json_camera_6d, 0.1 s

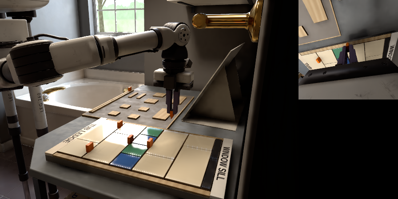R 72 31 722, -1 95 31, 92 13 -37, 8. Base. Camera 339, 0 -95 -30
{"arm": {"position": [0.072, 0.031, 0.722], "rotation": [0.388, -0.283, 0.877, 0.922, 0.126, -0.367], "gripper": 0.008}, "base": [0.000, 0.000, 0.000]}

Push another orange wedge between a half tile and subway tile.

{"arm": {"position": [0.093, 0.049, 0.680], "rotation": [0.389, -0.280, 0.878, 0.921, 0.121, -0.369], "gripper": 0.000}, "base": [0.000, 0.000, 0.000]}
